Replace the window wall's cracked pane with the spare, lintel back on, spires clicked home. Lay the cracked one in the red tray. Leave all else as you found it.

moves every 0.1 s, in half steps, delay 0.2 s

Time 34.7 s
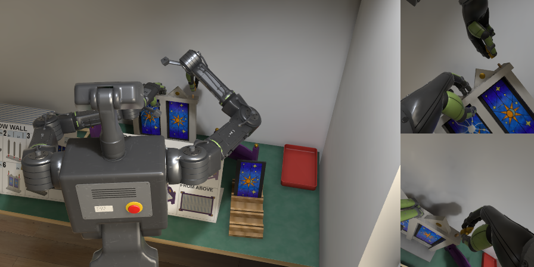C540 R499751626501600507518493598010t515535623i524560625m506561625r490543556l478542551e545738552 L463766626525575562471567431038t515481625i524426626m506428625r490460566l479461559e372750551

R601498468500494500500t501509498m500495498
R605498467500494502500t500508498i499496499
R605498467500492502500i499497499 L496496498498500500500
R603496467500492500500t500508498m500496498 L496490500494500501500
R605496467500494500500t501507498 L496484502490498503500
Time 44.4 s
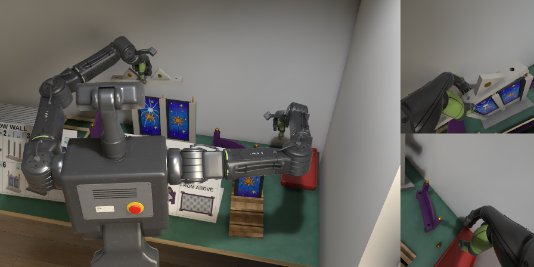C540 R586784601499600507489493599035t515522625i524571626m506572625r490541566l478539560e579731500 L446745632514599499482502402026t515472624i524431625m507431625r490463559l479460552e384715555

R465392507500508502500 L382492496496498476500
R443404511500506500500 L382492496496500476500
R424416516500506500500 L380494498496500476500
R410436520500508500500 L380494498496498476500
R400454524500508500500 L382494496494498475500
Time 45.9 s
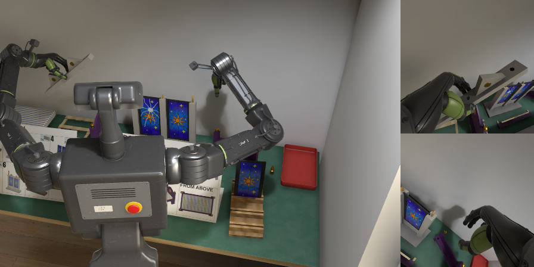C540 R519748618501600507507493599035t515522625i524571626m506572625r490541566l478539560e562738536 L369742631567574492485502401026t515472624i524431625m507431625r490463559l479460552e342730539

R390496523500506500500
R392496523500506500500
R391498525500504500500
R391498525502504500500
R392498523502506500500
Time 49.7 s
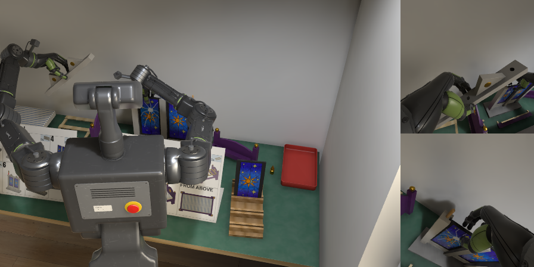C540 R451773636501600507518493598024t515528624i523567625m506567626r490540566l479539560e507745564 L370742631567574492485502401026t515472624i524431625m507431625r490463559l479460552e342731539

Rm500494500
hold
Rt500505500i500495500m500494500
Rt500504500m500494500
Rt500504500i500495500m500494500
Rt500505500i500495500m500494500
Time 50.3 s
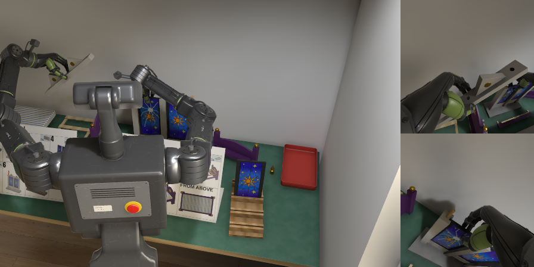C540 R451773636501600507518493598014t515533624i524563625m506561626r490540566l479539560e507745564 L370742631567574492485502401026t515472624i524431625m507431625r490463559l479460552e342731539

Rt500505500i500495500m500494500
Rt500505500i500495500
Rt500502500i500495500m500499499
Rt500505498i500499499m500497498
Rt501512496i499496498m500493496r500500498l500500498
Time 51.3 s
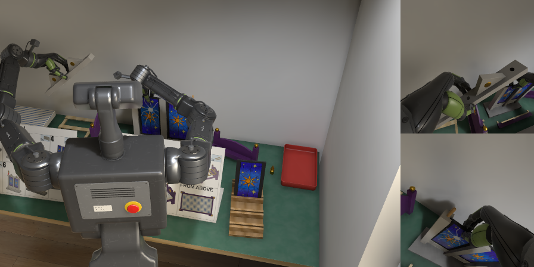C540 R451773636501600507518493598000t515541624i523553625m506553626r490540563l479539557e507745564 L370742631567574492485502401026t515472624i524431625m507431625r490463559l479460552e342731539

Rr500500497l500500498
Rr500500497l500500498
R504488498
R504472496r500501497l500501498
R502450496
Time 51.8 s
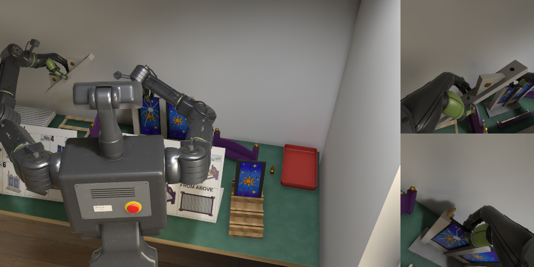C540 R451773636501600507518493598000t515541624i523553625m505552626r490540559l479540554e507745564 L370742631567574492485502401026t515472624i524431625m507431625r490463559l479460552e342731539

R502430496e491460507
R502416498t502519492r499501499l500501499e487446509
R502408498
R502404498
R502406496r500502499
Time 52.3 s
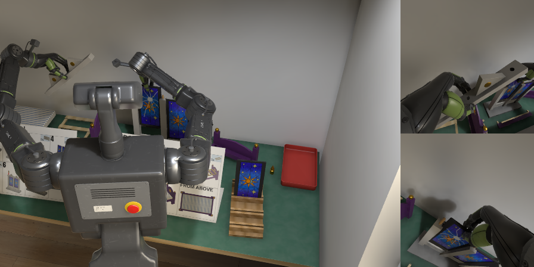C540 R451757636501600507518493598000t515541624i523553625m505552626r490541557l478541552e506737565 L370742631567574492485502401026t515472624i524431625m507431625r490463559l479460552e342731539

R502406496
R504406496
R504404498
R502404496
R502406496
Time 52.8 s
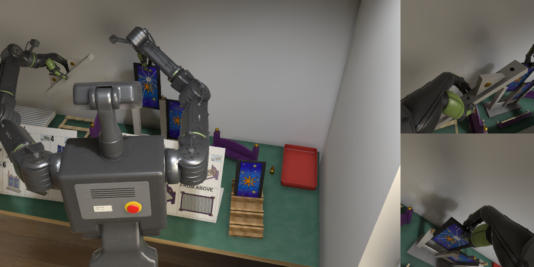C540 R451732636501600507518493598000t515541624i523553625m505552626r490543556l478542551e501722566 L370742631567574492485502401026t515472624i524431625m507431625r490463559l479460552e342731539

R504408496
R504418496
R502436496
R502460496
R504482496
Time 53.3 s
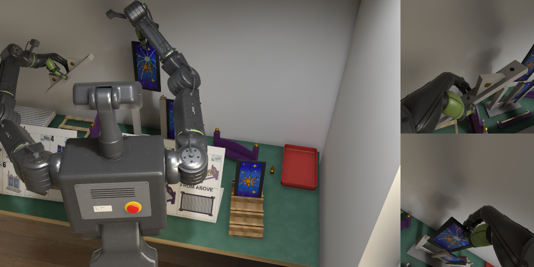C540 R451709636501600507518493598000t515541624i523553625m505552625r490543556l478542551e493705562 L369742631567574492485502401026t515472624i524431625m507431625r490463559l479460552e342731539

hold
hold
hold
hold
hold
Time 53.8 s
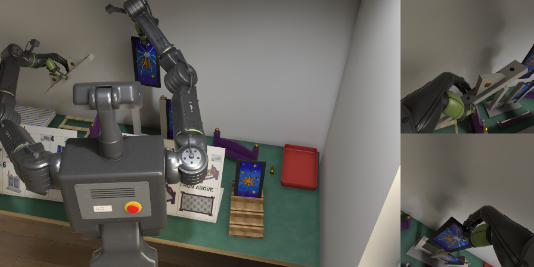C540 R451706636501600507518493598000t515541624i523553625m505552625r490543556l478542551e490701560 L370742631566574492485502401026t515472624i524431625m507431625r490463559l479460552e342731539

hold
Rt501519492
hold
hold
R531500491502500500500e534508507
R562500483504500500500
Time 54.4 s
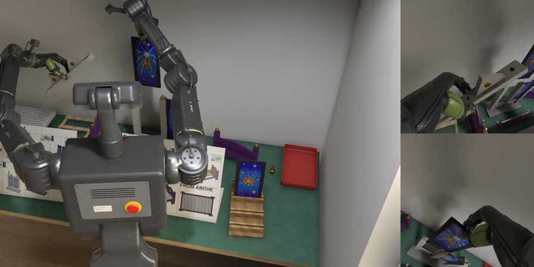C540 R451706636501600507518493598000t515541624i523553625m505552625r490543556l478542551e490701560 L370742631567574492485502401026t515472624i524431625m507431625r490463559l479460552e342731539

R588494477508500503500
R599486474513498507500
R601478472519496514500
R599470470525494518500
R597468468524494522500e610538475
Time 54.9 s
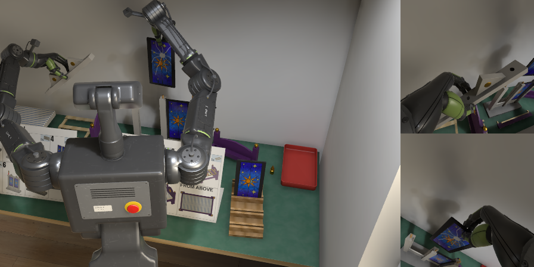C540 R469704632498599516518485597000t515541624i523553625m505552625r490543556l478542551e510707563 L370742631566574492485502401026t515472624i524431625m507431625r490463559l479460552e342731539

R595472468522494524500
R597476470522492522500
R597480470520492522500 L502496496
R595484470518492522500
R595488470516494519500
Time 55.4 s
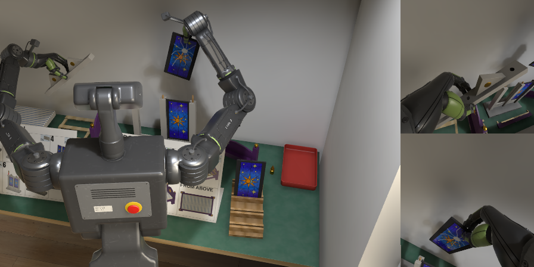C540 R494697625477590537517467593000t515541624i523553625m505552625r490543556l478542551e539718556 L370742630567574492485502401026t515472624i524431625m507431625r490463559l479460552e342731539

R595492470515494517500
R593496470513494515500
R591500472511496513500
R591502472509496511500e552524436
R591506472507496507500e548518434
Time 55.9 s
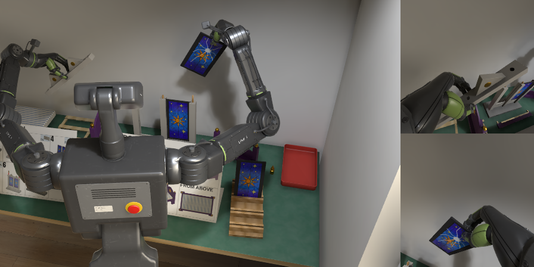C540 R519695617461579547518456588000t515541624i523553625m505552625r490543556l478542551e559730541 L370742630566574492485502401026t515472624i524431625m507431625r490463559l479460552e342731539

R591508474506500504500e542512435
R590512476504502502500e533508443
R592512476502502498500
R590514476502502496500
R590516476501506494500t500519492i498491496m500490495
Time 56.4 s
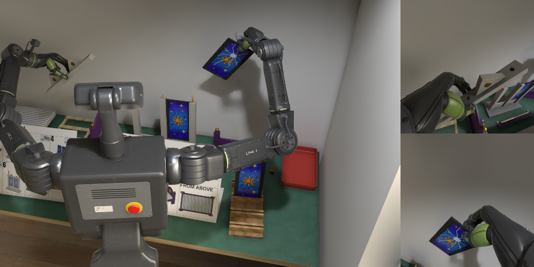C540 R543697611457575551519452586000t515541624i523553625m505551625r490543556l478542551e571734524 L370742630566574492485502401026t515472624i524431625m507431625r490463559l479460552e342731539

R592518478499508490500
R594518478497508488500
R592520478495508486500
R592522480497510484500
R592528484497510484500
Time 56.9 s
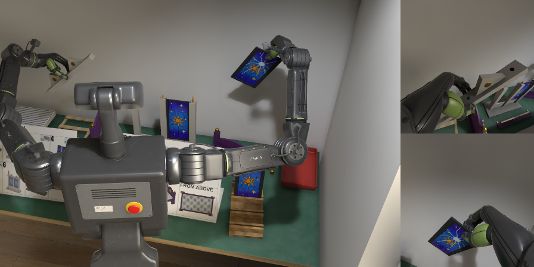C540 R569702606467578552519452585000t515541624i523553625m505552626r490543556l478542551e577733510 L370742630566574492485502401026t515472624i524431625m507431625r490463559l479460552e342731539

R592536486496510482500e509480461
R585552489496510482500e509452439
R575564494498510480500e508442434
R562576499498510480500
R550586504498510482500
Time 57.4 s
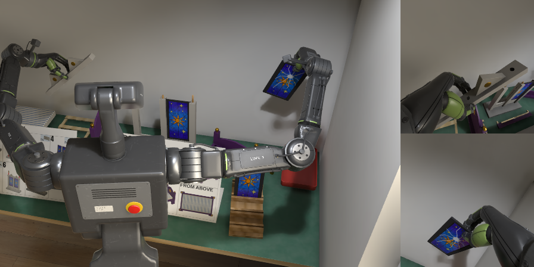C540 R594714604484585551519452586000t515541624i523553625m505552626r490543556l478542551e580726498 L370742631566574492485502401026t515472624i524431625m507431625r490463559l479460552e342731539

R537596511497508484500
R527600516497506484500
R523602518497504484500
R523600518497502486500
R525598518499500488500
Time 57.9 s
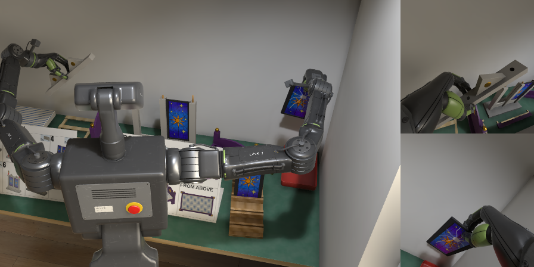C540 R606739607501587549517451586000t515541624i523553625m505552626r490543556l478542551e580720491 L370742630566574492485502401026t515472624i524431625m507431625r490463559l479460552e342731539

R527598516499498490500
R529596515501496492500
R529594513502494496500
R519590512502494498500
R507582511502498498500
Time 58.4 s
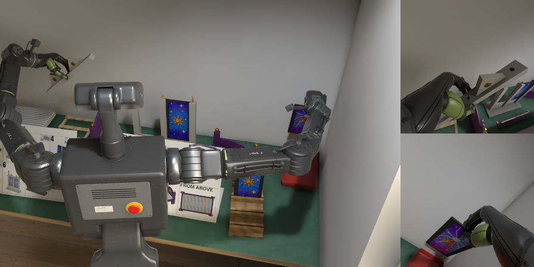C540 R615766613508587549511450586000t515541624i523553625m505552626r490543556l478542551e580729498 L370742630566574492485502401026t515472624i524431625m507431625r490463559l479460552e342731539

R499562508502500498500
R498542504502500498500
R498520500
hold
hold
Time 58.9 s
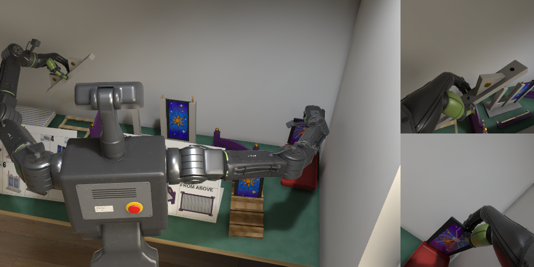C540 R617784616508586550509449586000t515541624i523553625m505552626r490543556l478542551e577741506 L370742630566574492485502401026t515472624i524431625m507431625r490463559l479460552e342731539

hold
hold
hold
hold
R494494497
R492492497
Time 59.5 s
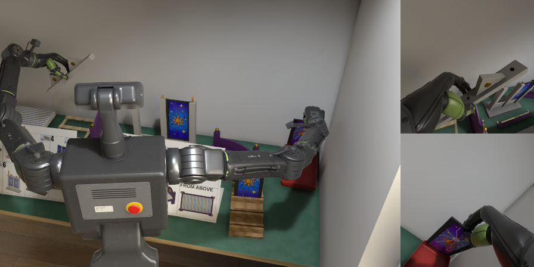C540 R617785616508586551509449586000t515541624i523553625m505552626r490543556l478542551e577742506 L370742630566574492485502401026t515472624i524431625m507431625r490463559l479460552e342731539

R494494497
hold
R498496498502500500500
hold
R498506500
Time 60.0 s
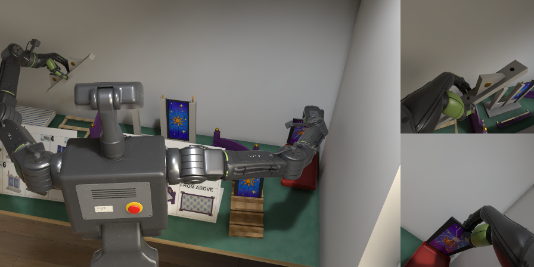C540 R616784616508586551509449585000t515541624i523553625m505552626r490543556l478542551e577741506 L370742630566574492485502401026t515472624i524431625m507431625r490463559l479460552e342731539

R497524506500502498500
R499540510500504498500
R501544514500506498500
R503538516
R501524516
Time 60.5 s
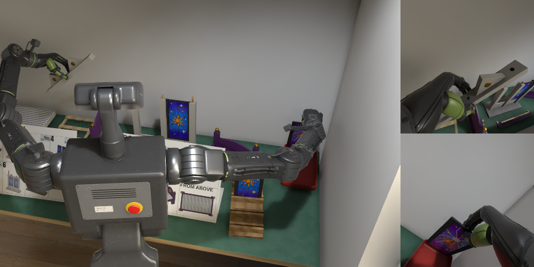C540 R616791618509586551510448585000t515541624i523553625m505552626r490543556l478542551e576745508 L370742630566574492485502401026t515472624i524431625m507431625r490463559l479460552e342731539

R499512514
hold
hold
hold
hold
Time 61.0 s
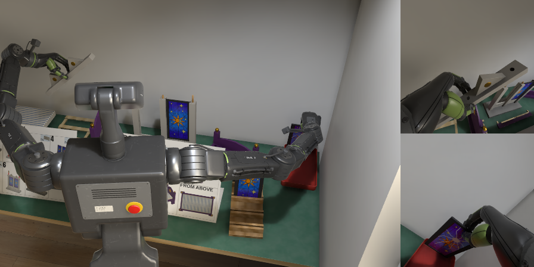C540 R617796622510586551511448585000t515541624i523553625m505552626r490543556l478542551e571752515 L370742631566574492485502401026t515472624i524431625m507431625r490463559l479460552e342731539

R497496494502504504500t500510496i499495498m500494497
R497498492501508508500t500501500i500499500m500499500
R495502484t500498500i500502500m500502500
R494506473t500496500i500504500m500504500e506508472
R495510467t500491500i501510500m499512500r500499502l500499501e507514468
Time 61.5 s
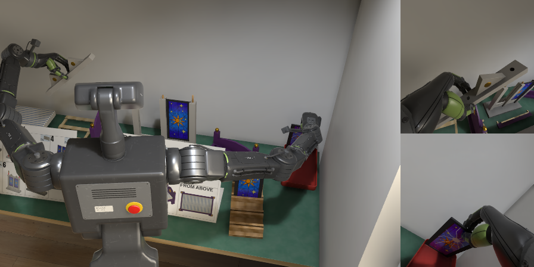C540 R617796621509586551516449584000t515540624i523554625m505553626r490543556l478542551e572751514 L370742630566574492485502401026t515472624i524431625m507431625r490463559l479460552e342731539

R493514465t500489499i500510500m500512499r500498504e505514466
R493518463502500498500t500492500i500507500m501508499r500496505l501498505
R491522461t500497500r500498506l501499503
R489528459502500498500r500500504l500499503e499530462
R491530459504500498500r500501503l501499503
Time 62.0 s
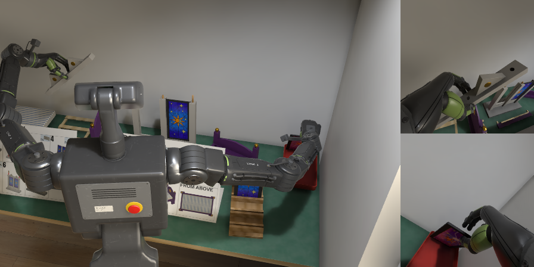C540 R616801613510585551515448584021t515529624i523564625m506565625r490540560l478540554e574753505 L370742630566574492485502401026t515472624i524431625m507431625r490463559l479460552e342730539

R491534459r500500502
R491532461504500498500r500500502
R491536463504500498500r500500502l500500502
R491538467504500498500
R491538469504500496500
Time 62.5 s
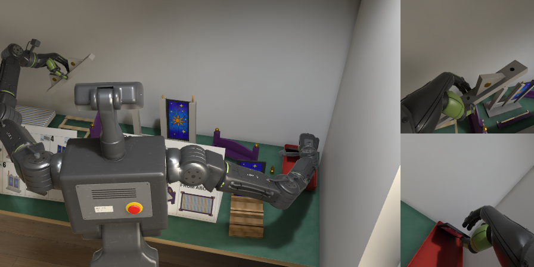C540 R614810603511583554515445582021t515529624i523564625m506565625r490540565l479539558e573762494 L370742630566574492485502401026t515472624i524431625m507431625r490463559l479460552e342731539

R490540471504500496500
R492540473506500497500
R492540475506500497500
R492536477506498497500
R494530477504498496500
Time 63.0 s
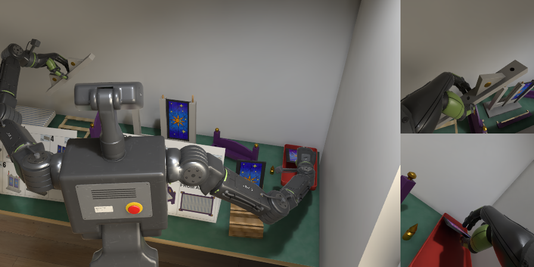C540 R612821596514580558513441579021t515529624i523564625m506565625r490541566l479539559e565775489 L370742630566574492485502401026t515472624i524431625m507431625r490463559l479460552e342731539

R494528479504500496500
R494528481504500496500
R493524483504500498500
R495518486504500498500
R494508481
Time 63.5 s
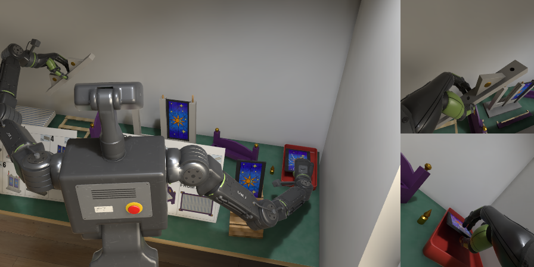C540 R611830591516578561510437577021t515529624i523564625m506565625r490541566l479539559e558784488 L370742630566574492485502401026t515472624i524431625m507431625r490463559l479460552e342731539

R494498475
R494494471
R496492472
R496494482
hold
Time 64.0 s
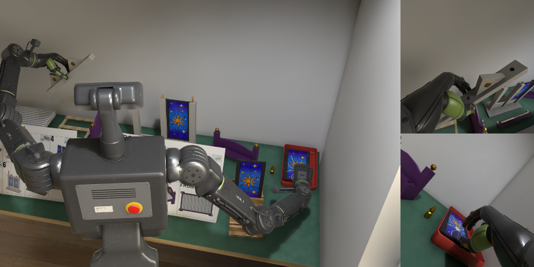C540 R610831585516577562510436576020t515529624i523564625m506565625r490541566l479539559e555787485 L370742630566574492485502401026t515472624i524431625m507431625r490463559l479460552e342731539

hold
hold
hold
R500498498
hold
hold
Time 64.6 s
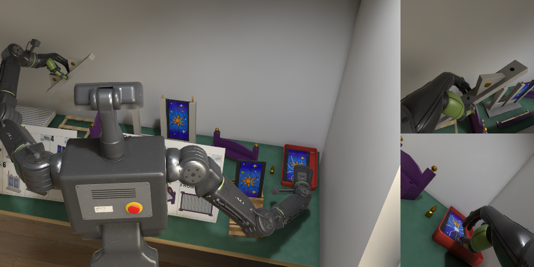C540 R610831584516577562510436576020t515529624i523564625m506565625r490541566l479539559e555787482 L370742630566574492485502401026t515472624i524431625m507431625r490463559l479460552e342731539

hold
R500498500
Re487512511
R498498500e475522516
Re470526520
R496496500502500500500e470524524
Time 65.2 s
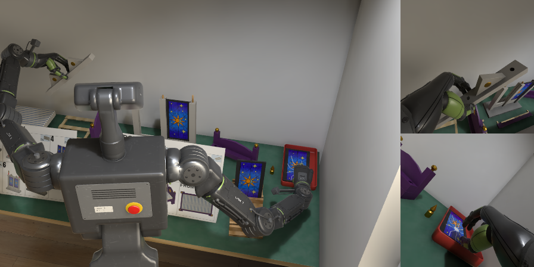C540 R610831584516577562510436576020t515529624i523564625m506565625r490541566l479539559e554788483 L370742630566574492485502401026t515472624i524431625m507431625r490463559l479460552e342731539

Re470522528
Re471520532
R498498500e471518534
R498496500e473516538
R498496500500498500500e475512536
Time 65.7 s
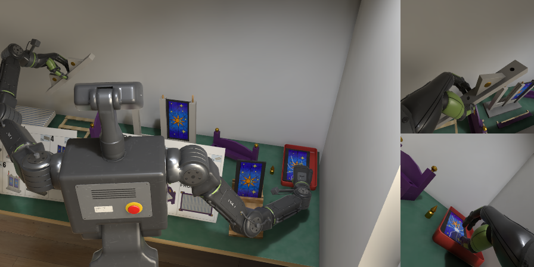C540 R610831584516576563510435576020t515529624i523564625m506565625r490541566l479539559e546794490 L370742630566574492485502401026t515472624i524431625m507431625r490463559l479460552e342730539

Re486506523
hold
hold
hold
hold
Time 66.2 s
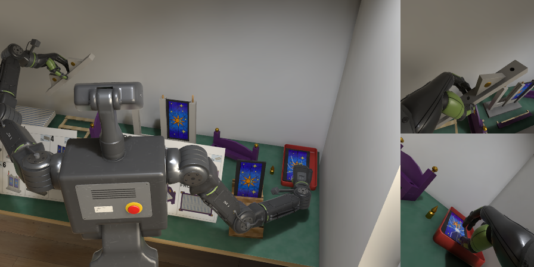C540 R610832584516576563510436576020t515529624i523564625m506565625r490541566l479539559e541797496 L370742630566574492485502401026t515472624i524431625m507431625r490463559l479460552e342731539

R497468494497498490500t500497500i500503500m500503500
R493436489494494481500
R484414479488492477500m500502500
R472404472480494478500
R463398467475498482500e516486431
R453398468473500488500e517484447
